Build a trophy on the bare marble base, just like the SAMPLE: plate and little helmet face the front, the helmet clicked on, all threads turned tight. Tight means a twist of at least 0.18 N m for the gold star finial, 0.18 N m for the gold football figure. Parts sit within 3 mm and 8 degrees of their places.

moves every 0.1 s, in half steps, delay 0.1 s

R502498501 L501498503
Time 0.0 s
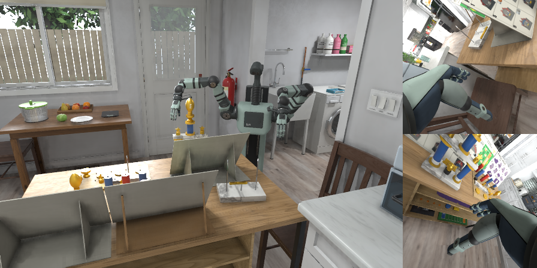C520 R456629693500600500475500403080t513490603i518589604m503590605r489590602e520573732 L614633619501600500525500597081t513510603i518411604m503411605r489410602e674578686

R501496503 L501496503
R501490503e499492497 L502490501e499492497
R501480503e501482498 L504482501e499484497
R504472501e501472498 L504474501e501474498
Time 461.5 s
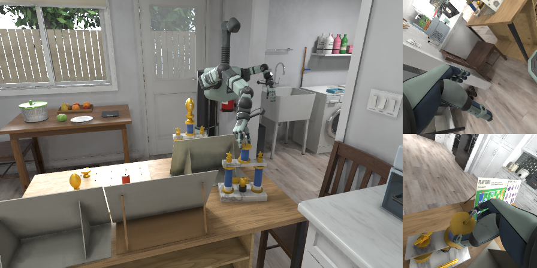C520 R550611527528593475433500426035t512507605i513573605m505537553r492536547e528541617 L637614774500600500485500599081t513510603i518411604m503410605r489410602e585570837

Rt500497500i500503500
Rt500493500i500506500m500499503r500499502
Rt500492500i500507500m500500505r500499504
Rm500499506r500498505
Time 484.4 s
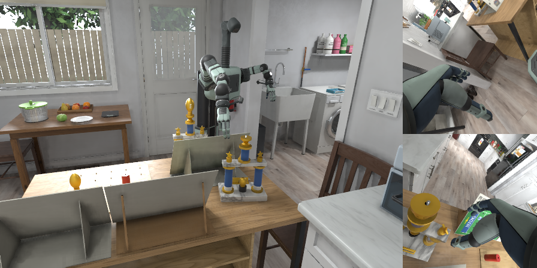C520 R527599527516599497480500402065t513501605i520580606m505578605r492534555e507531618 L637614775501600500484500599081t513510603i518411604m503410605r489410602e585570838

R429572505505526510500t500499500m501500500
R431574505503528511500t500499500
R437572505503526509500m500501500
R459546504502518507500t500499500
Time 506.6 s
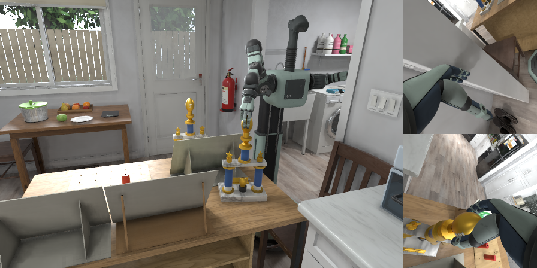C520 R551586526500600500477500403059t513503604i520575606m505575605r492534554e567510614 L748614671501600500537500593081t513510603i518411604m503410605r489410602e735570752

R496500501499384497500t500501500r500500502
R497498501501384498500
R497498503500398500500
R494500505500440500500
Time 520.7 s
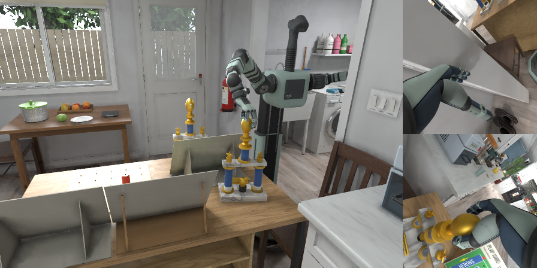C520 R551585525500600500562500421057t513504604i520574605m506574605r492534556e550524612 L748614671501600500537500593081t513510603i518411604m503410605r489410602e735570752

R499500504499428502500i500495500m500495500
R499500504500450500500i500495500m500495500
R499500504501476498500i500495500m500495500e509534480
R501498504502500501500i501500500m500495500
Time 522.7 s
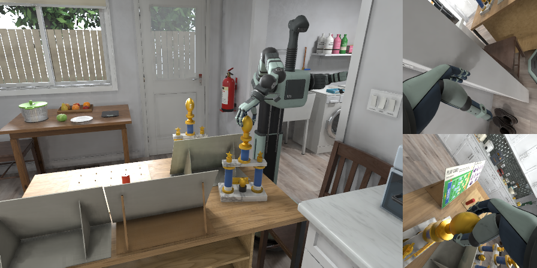C520 R550586526500600500403500474044t513508604i520565605m504564605r492535548e588522598 L748614671501600500537500593081t513510603i518411604m503410605r489410602e735570752

R501496503497566501500t502528495m501488496r500501499e538610451
R504496501497536501500
hold
hold
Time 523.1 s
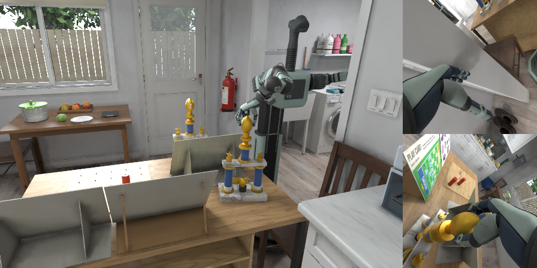C520 R550587526500600500402500521044t511508604i520565605m505565605r492535547e596541589 L748614671501600500537500593081t513510603i518411604m503410605r489410602e734570752

Rt504526495i498488498r500501500
Rt503520497i499491499m500491497
Rt503518498i499492499m500491498
R501496503500502500500t501508500i500496500m500496499
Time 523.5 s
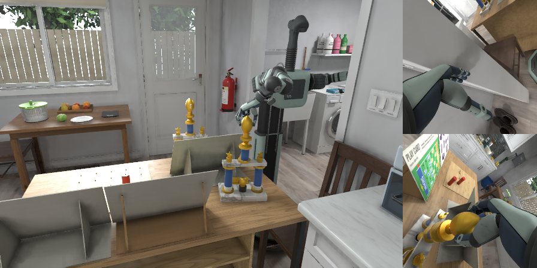C520 R550587526501600500402501521044t512509604i520566605m505566605r492536547e596542589 L748614671501600500537500593081t513510603i518411604m503410605r489410602e734570752

R501498503500504500500t500499500i500499500m500499500r500499500
R501498503500500500500i500500499m500500499
R501498503500490500500t500499500m500500499
R499498502500466500500i500501500m500501500
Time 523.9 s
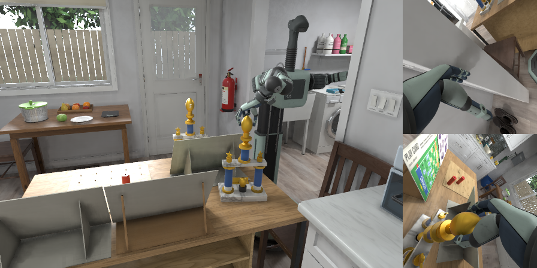C520 R550587526500600500402501521048t511507604i521567605m505567605r492536547e596542588 L748614671501600500537500593081t513510603i518411604m503410605r489410602e734570752

R499500504502442501500t500498500i500502500m500501500
R501500504502426501500t501495499i500506500m500506500r500499502
R501500504501410498500t501496500i499506500m500508500r500499504
R500500500501394498500t501498500m500506500r500499506
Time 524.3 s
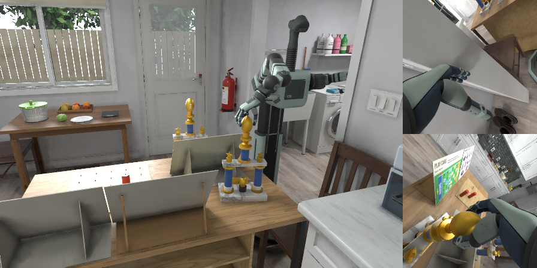C520 R551586526500600500402500478054t512504604i521571605m505571605r492535548e590526596 L748614671500600500537500593081t513510603i518411604m503410605r489410602e734570752

R500502500501386498500t501501501m500502500r500500505
R499502502501384498500r500499505
R499502502499384496500
R497502501499384496500t500501500
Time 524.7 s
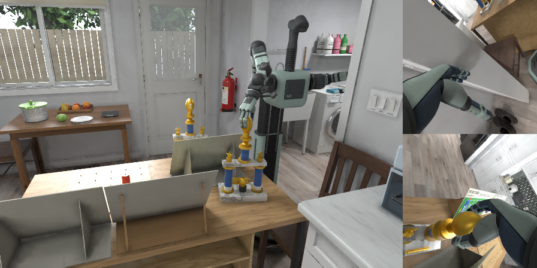C520 R551586526500600500449500414058t513504605i520574605m505575605r492534554e572512611 L748614671501600500537500593081t513510603i518411604m503410605r489410602e735570752

R496500501501384498500r500500501
R496500501500384500500
R496500499500384500500
R497500501501386498500i500498500m500499500
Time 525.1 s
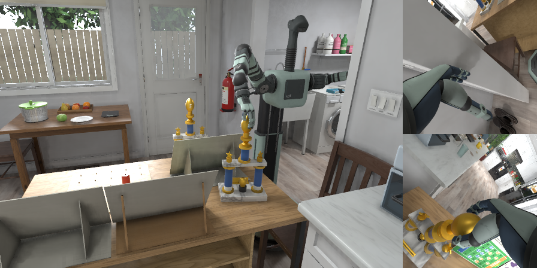C520 R551586526500600500530500405057t513504605i520574605m505575605r492534555e554516617 L748614671501600500537500593081t513510603i518411604m503410605r489410602e735570752

R497498503501398498500t500504500i500495500m500495500
R496500505500414500500i500494500
R499498504500424500500t500504500i500494500m500495500
R499498504500444500500t500499500i500495500m500495500
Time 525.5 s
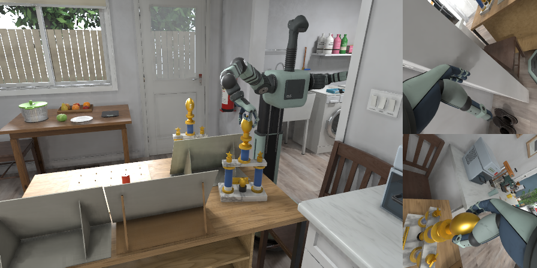C520 R550586526500600500585500447051t513506605i520569605m505570605r492534555e548533608 L748614671501600500537500593081t513510603i518411604m503410605r489410602e735570752

R498500506501470498500i500495500m500495500
R501500504501496498500i500499500m500495500
R501498504500514500500t500505500i500498500m500498499
R501498504500536500500t500516498i500493499m500494498r500500498
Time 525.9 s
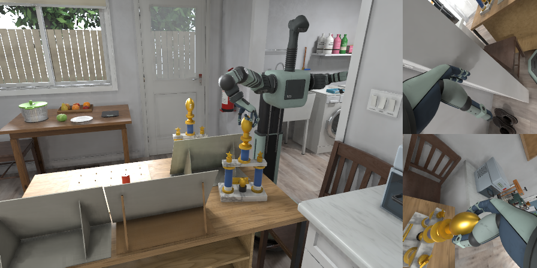C520 R550586526500600500593500463048t513505605i520567605m505566606r492534555e549544602 L748614671501600500537499593081t513510603i518411604m503410605r489410602e735570752

R501498503500564500500t501526496i499489498m500490497
R502498501500582500500t502526496i499488498m500488497r500500497e508402555
R502498501500598500500t503527495i499486498m499486497
R501498503501608503500t503527495r500500498
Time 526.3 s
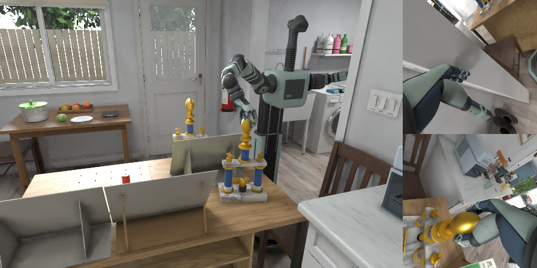C520 R550586525501600500566499425044t512509604i520565605m505566605r492534553e548529610 L747614671501600500537500593081t513510603i518411604m503410605r489410602e735570752

R499500502501614503500r500500498
R499500502499614502500i498487498r500500498
R499500504499614502500
R499500504501616503500r500500498
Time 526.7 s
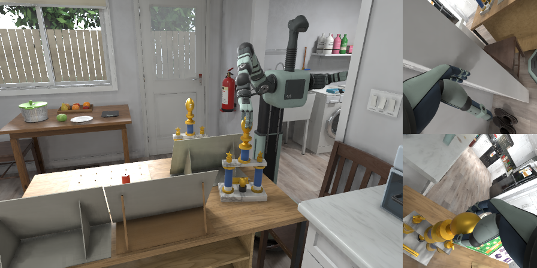C520 R550586525501600500490500400044t512509604i520565605m504565605r492534551e557514617 L748614671501600500537500593081t513510603i518411604m503410605r489410602e735570752

R499500504501616503500
R499500502499616502500
R499498504499616502500i499486497r500501498
R497498503499614502500
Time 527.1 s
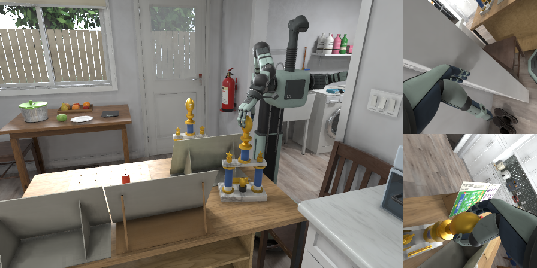C520 R550586525500600500420500441044t513509605i520565605m504565605r492534549e576513608 L748614671501600500537500593081t513510603i518411604m503410605r489410602e735570752

R497498503499602502500
R496496505499588502500e572614431
R499496504499574502500m501487496r500501499
R501496503499546502500
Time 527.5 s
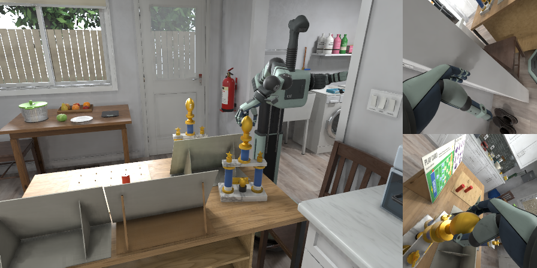C520 R550587526500600500400500507044t513508605i520565605m504565605r492535547e593532593 L748614671501600500537500593081t513510603i518411604m503410605r489410602e734570752

hold
R501496504500502500500
hold
Rt503522496i498489498m499489497r500501500
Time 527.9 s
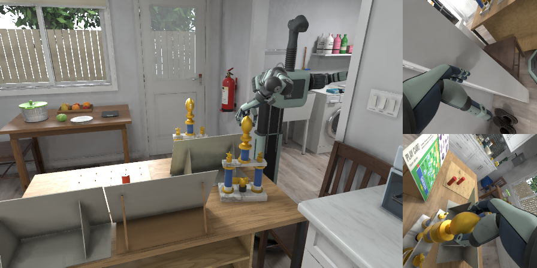C520 R550587526500600500402500521044t512508605i521565605m506565605r492536547e596543588 L748614671501600500537500593081t513510603i518411604m503410605r489410602e734570752

R501496503500502500500t501509499i499496499m500496499r500501500
R501496503500504500500t500499500i500501500m501500500r500499500
R501496503500498500500m501500500r500499500
R501498503500488500500t500499500m500500499
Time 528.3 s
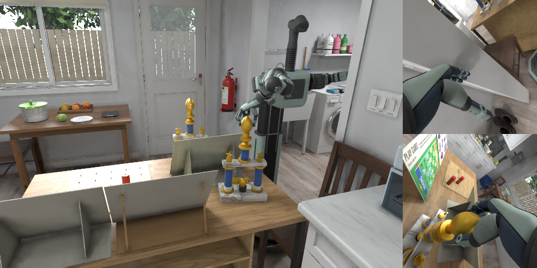C520 R550587526500600500403500523047t512507604i521567605m506567606r492536547e596544588 L748614671501600500537500593081t513510603i518411604m503410605r489410602e734570752

R499498504501464498500t500499500i500499500m500500499
R497500503503440499500t500497500i500501500m500501500
R499498502502426501500t500495500i500507500m500507500r500500502e451390556
R501500503500410500500i499508500m500507500r500499504
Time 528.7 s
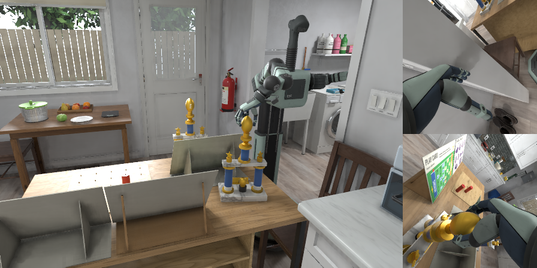C520 R550587526500600501400500493050t512505604i521568605m506569605r492535547e593532592 L748614671501600500537500593081t513510603i518411604m503410605r489410602e734570752

R501500503499396497500t500499500i499506500m499505500r500499506
R502502501499386496500t500501500i499502500r500498505
R499502502501384498500r500499505
R497502501501384498500i500499500r500500503
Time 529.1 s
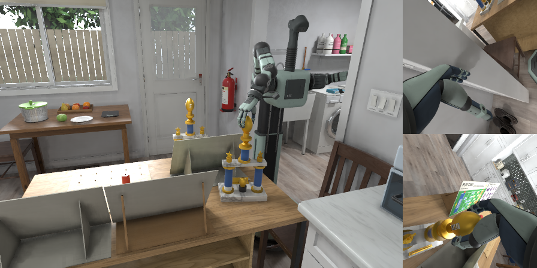C520 R551586526500600500432500426059t512503604i520575605m505575605r492534553e576513608 L748614671501600500537500593081t513510603i518411604m503410605r489410602e734570752

R497500501501384498500t500501500
R497500501501384498500
R496500501501384498500r500500501
R496500501501384498500
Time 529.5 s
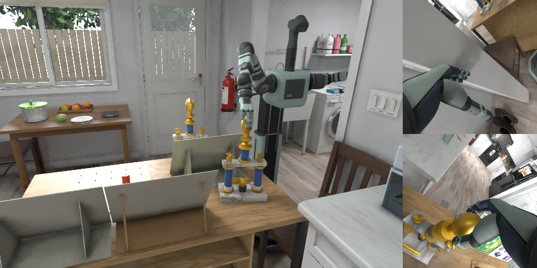C520 R551586526500600500510500400057t512504604i520574605m505575605r492534555e558513617 L748614671501600500537500593081t513510603i518411604m503410605r489410602e735570752

R496500501501386498500t500501500i500499500m500499500
R497498501499398497500t500505500i500495500m500495500
R497498503500412500500
R499498504500424500500t500501500i500495500m500495500
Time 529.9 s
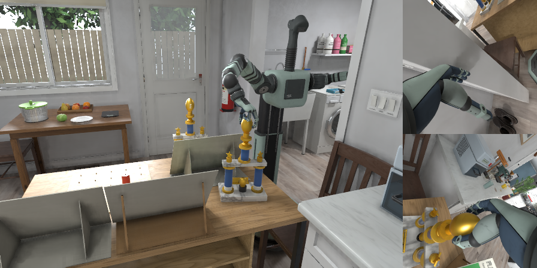C520 R550586525500600500577499436053t513506604i520572605m505572605r492534556e548528610 L748614671501600500537500593081t513510603i518411604m503410605r489410602e735570752

R498498506500444500500t500499500i500495500m500495500
R498500506501472498500i500495500m500495500
R503500505501496498500i500499500m500495500
R503498505500514500500t500508500i500497500m500497499
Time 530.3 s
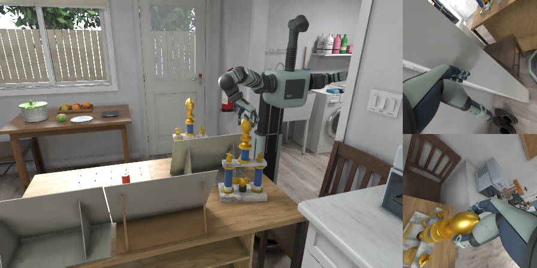C520 R550586526500600500594500465049t513505604i520568605m505567605r492534556e549543601 L748614671501600500537499593081t513510603i518411604m503410605r489410602e735570752

R501498504500538500500t501518498i499493499m500494498r500500498
R501498503500564500500t502527496i499488498m500490497
R502498501500580500500t502526496i499488498m500488497r500500497
R502498501500594500500t503527495i499486498m500486497
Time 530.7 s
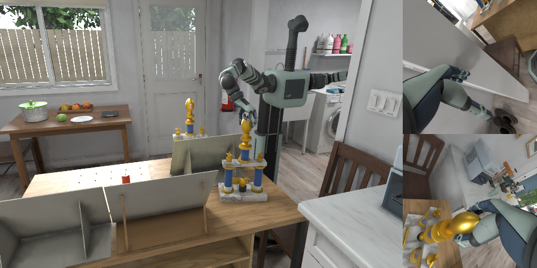C520 R550586526501600500577499436044t512509604i520566605m505566605r492534554e548533607 L747614671501600500537500593081t513510603i518411604m503410605r489410602e734570752

R502498501499608502500r500500498e538414546
R501498503501614503500t503528495r500500498
R501500503501614503500r500500498
R501500503499616502500
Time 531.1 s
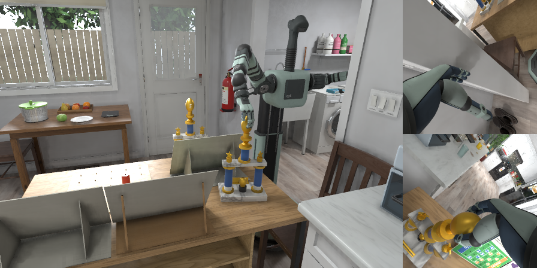C520 R550586525501600500511500401044t512509605i520565605m505565605r492534551e555516616 L748614671501600500537500593081t513510603i518411604m503410605r489410602e735570752

R499500504499616502500t504528494r500500498
R499500502501614503500
R499500502501614503500
R499498502499616504500t503527494r500501498
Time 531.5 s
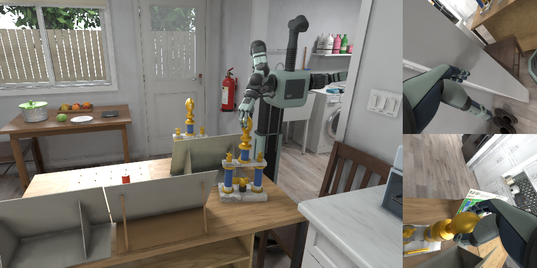C520 R550586525501600500434500425044t513509605i521566605m505565605r492534549e572511611 L748614671501600500537500593081t513510603i518411604m503410605r489410602e735570752

R497498503499614502500
R497496503499602502500
R497496503499588502500
R499496502497576501500m500488496r500501499e546626441
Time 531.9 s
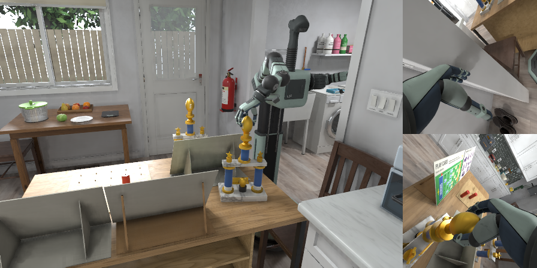C520 R550587526500600500400500492044t513508604i521565605m505565605r492535548e590525596 L748614671501600500537500593081t513510603i518411604m503410605r489410602e735570752

R502496501497548501500
R501496503500518500500
hold
hold
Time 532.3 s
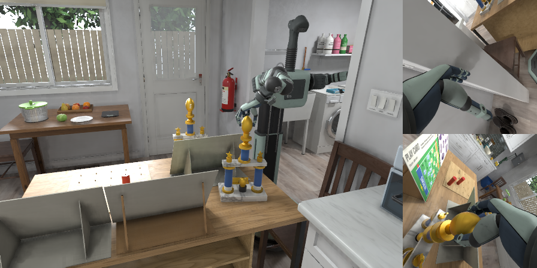C520 R550587526500600500402500521044t512508604i520565605m505565605r492536547e596542589 L748614671501600500537500593081t513510603i518411604m503410605r489410602e734570752

R501496503500502500500t503520497i498491498m500491497
R501496503500504500500t501508500i499497500m500496500
R502496501500498500500t500499500i500499500m500499500
R501498503500486500500i501500500m500501500
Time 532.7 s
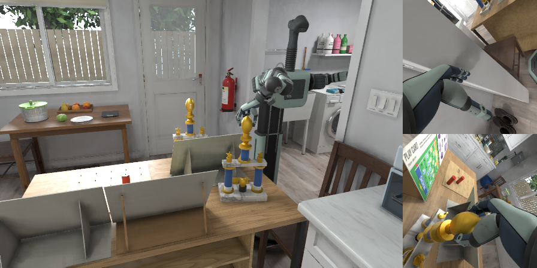C520 R550587526500600500403500523045t512508604i520566606m505566606r492536547e596543588 L748614671501600500537500593081t513510603i518411604m503410605r489410602e734570752

R499498504500462500500t500499500
R499500504503440499500t500499500i500501500
R501500503503426499500t500498500i500503500m500502500
R501500503501408498500t500495500i499507500m500507500r500499502
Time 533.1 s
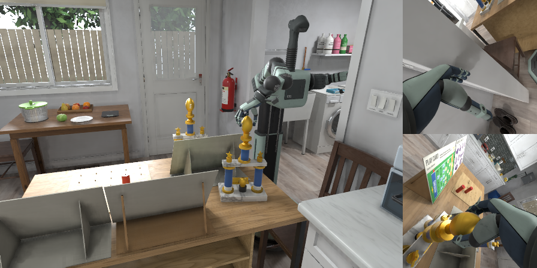C520 R550587526500600501400500492049t512506604i521568606m505568606r492536547e593531593 L748614671501600500537500593081t513510603i518411604m503410605r489410602e734570752

R502500501499392497500t500497500i499508500m500508500r500499504
R502502501499386497500t500499500i499505500r500498505
R501502503501386498500t500501500m500502500r500499505
R499502502501384498500i500499500r500499505
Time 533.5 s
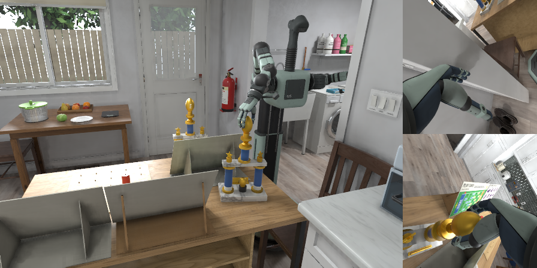C520 R551586526500600500434500425059t512503604i520575606m505575606r492534551e576513608 L748614671501600500537500593081t513510603i518411604m503410605r489410602e734570752

R497502501501384498500t500501500
R496500501501386498500t500501500r500500502
R496500501501384498500
R496500501501382498500r500501501
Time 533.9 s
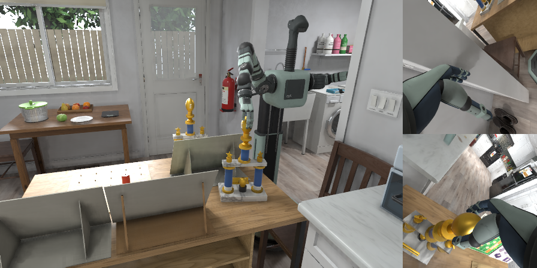C520 R551586526500600500511500401058t512504604i520574606m505575606r492533555e557514617 L748614671501600500537500593081t513510603i518411604m503410605r489410602e735570752

R496500501501386498500t500502500m500499500
R497498503501398498500t500505500i500497500m500495500
R497500503500414500500t500505500
R499498504500426500500t500501500i500497499m500495499
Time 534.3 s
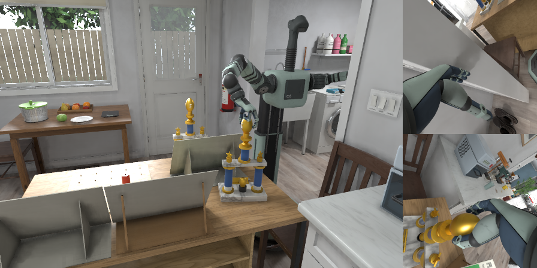C520 R551586526500600500578500437054t513506604i520573606m505572606r492534556e548529610 L748614671501600500537500593081t513510603i518411604m503410605r489410602e735570752

R498498506500448500500t500499500i500496500m500495500
R499500504501474498500i500496500m500495500
R501500503501498498500i500495500m500498500
R503498505500516500500i500495500m500501500
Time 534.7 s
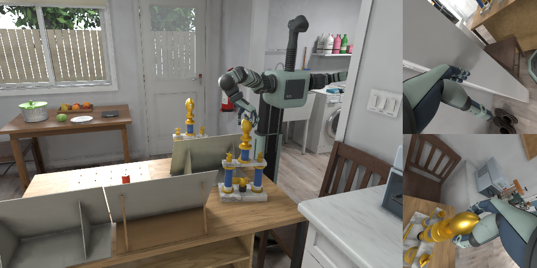C520 R550586526500600500594500465049t513505604i520568605m505567606r492534556e549544602 L748614671501600500537499593081t513510603i518411604m503410605r489410602e735570752

R503498503500542500500t500502500i500499500m500499500
R502498501500566500500t500510500i500497500m500495499r500500499
R499498502500582500500t501520498i499493499m500490498r500500497
R499498502499596502500t502528495i499488498m500487496
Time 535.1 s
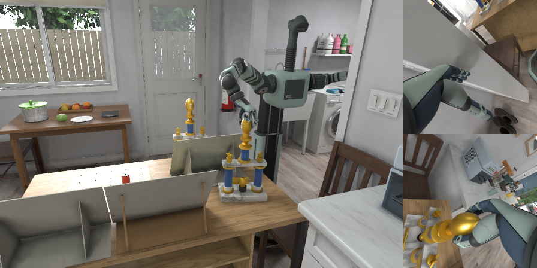C520 R550586525501600500576500435046t512507604i520566605m505566605r492534555e548533607 L747614671501600500537500593081t513510603i518411604m503410605r489410602e735570752

R501498503499608502500t503526496e539416544
R501498503499614502500t503527495i499486498m500485496r500500498
R501498503499614502500r500500498
R499498502501614503500r500500498
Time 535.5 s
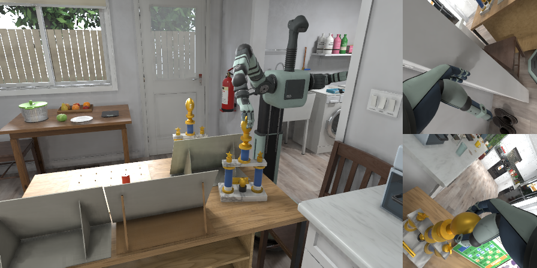C520 R550586525501600500508500400044t511509604i521565605m505566605r492534552e555516616 L748614671501600500537499593081t513510603i518411604m503410605r489410602e735570752

R499498502501614503500t504527495i498486497r500500498
R501498504499614502500
R501498504499616502500r500500498
R499498504499616502500
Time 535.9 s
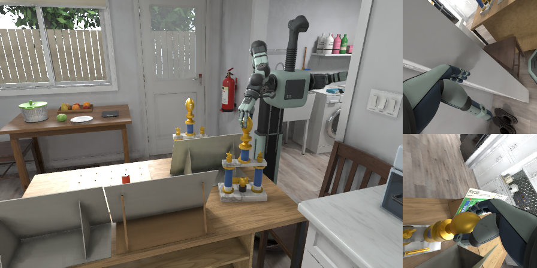C520 R550586525501600500433500426044t513509605i521565605m505565605r492534550e573511611 L748614671501600500537499593081t513510603i518411604m503410605r489410602e735570752

R499496504501614503500
R499496504499600502500r500501498
R497496503499586502500
R499494504497572501500e541620444
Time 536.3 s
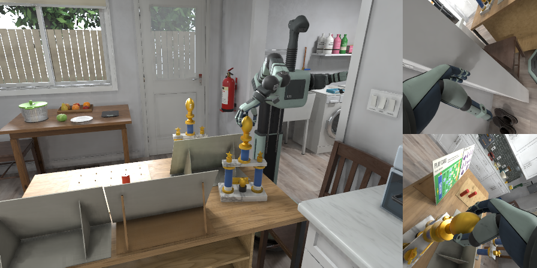C520 R550587526501600500400501494044t513508605i521565605m505565605r492535548e590526596 L748614671501600500537499593081t513510603i518411604m503410605r489410602e734570752

R501494503497544501500
R501496503499516502500
hold
hold
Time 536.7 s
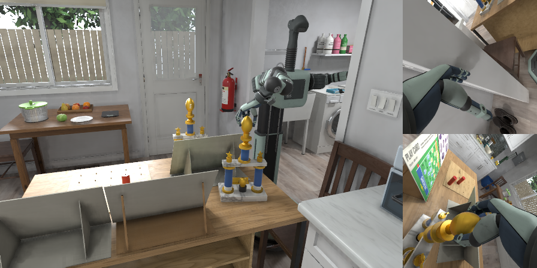C520 R550587526500600499402501522043t512508605i520565605m505565606r492535547e596542588 L748614671501600500537500593081t513510603i518411604m503410605r489410602e734570752

R501496503500502500500t502521497i499490498m500489497r500501500
Rt501507500i499497500m500496500
R501496503500496500500t500499500i499500500m500499500r500499500
R501496503502486501500i500501500m500500499r500499500
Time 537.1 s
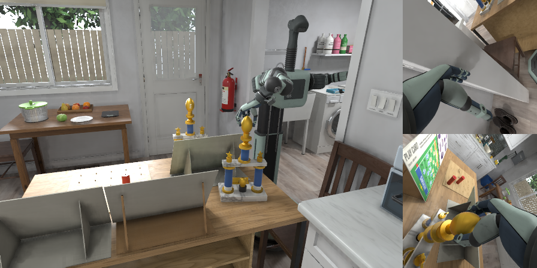C520 R550587526501600499403501523045t512508605i520566605m505566606r492536547e596543588 L748614671501600500537500593081t513510603i518411604m503410605r489410602e734570752

R499498504502462501500t500499500m500500499
R499498504502438501500t500499500m500500499
R501498504501424498500t500497500i500502500m500502500
R501500503501408498500t500495500i500507500m500508500r500500502
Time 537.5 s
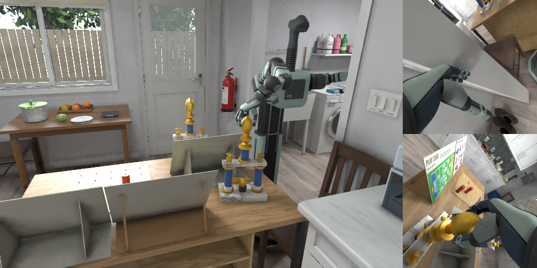C520 R550587526500600500400500492049t512506605i521568605m505568605r492535547e593531593 L748614671501600500537500593081t513510603i518411604m503410605r489410602e734570752

R502500501501394498500t500497500i499509500m501508500r500499505
R502502501501386498500t500499500i499506500m501505500e411438575
R499502502499384497500t500501500i499502500r500499505
R499502502499384496500t500502500i500499500r500500504
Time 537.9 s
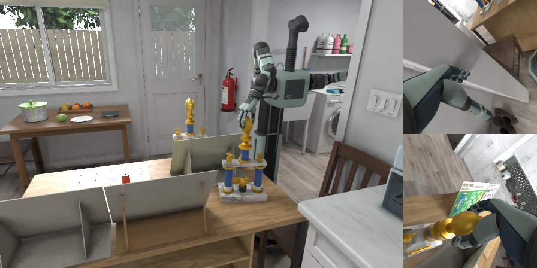C520 R551586526500600500434500425059t512503605i520576605m505575605r492534551e576513608 L748614671501600500537500593081t513510603i518411604m503410605r489410602e734570752

R497500501501384498500
R496500501501386498500
R496500501501386498500r500500501
R496498501501384498500
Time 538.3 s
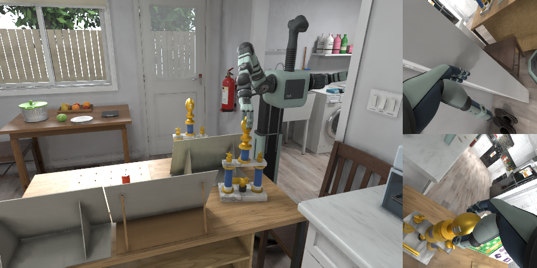C520 R551586526500600500511500401057t512504605i520575605m506575605r492534555e557514617 L748614671501600500537500593081t513510603i518411604m503410605r489410602e735570752

R497498501501384498500i500499500m500499500
R497498503501398498500t500504500i500496500m500495500
R496500505500414500500
R497500503500426500500t500499500i500496500m500495500
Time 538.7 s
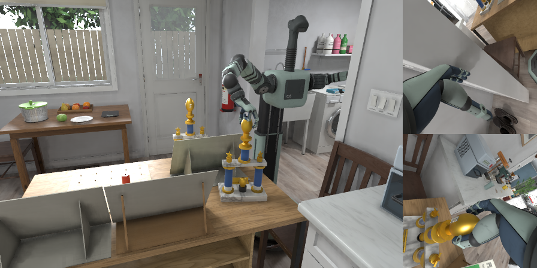C520 R551586526500600500578500437054t512505605i520573605m506572606r492534555e548529610 L748614671501600500537500593081t513510603i518411604m503410605r489410602e735570752

R496500505500448500500t500498500i500495500m500495500
R498500506500474500500i500495500m500495500
R503498505500498500500i500495500m500499500
R503498505500516500500t500505500i500499500m500498499
